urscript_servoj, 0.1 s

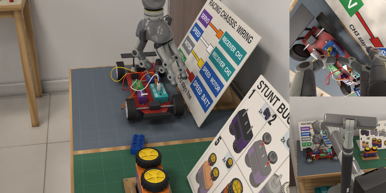R joints 0 60 -3 61 -15 69 40, 774 -26 878, 1 0 -100, 45 -89 0, 5, tips 0 -17 159, 30 95 176, 0 12 160, -30 95 176. Torso joints 774. Camera 191 -1081 1456, 40 77 -49, 89 -46 0
servoj([0.0079, 1.0470, -0.0597, 1.0579, -0.2679, 1.2097, 0.6999])
rq_move(246)
set_thumb([0.000, -0.017, 0.159])
set_index([0.030, 0.095, 0.176])
set_middle([0.000, 0.012, 0.160])
set_ring([-0.030, 0.095, 0.176])
set_torso([0.774])

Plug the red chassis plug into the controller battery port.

servoj([0.0070, 1.0613, -0.0604, 1.0553, -0.2669, 1.2015, 0.7036])
rq_move(255)
set_thumb([0.000, -0.007, 0.153])
set_middle([0.000, -0.003, 0.151])
set_ring([-0.030, 0.095, 0.177])
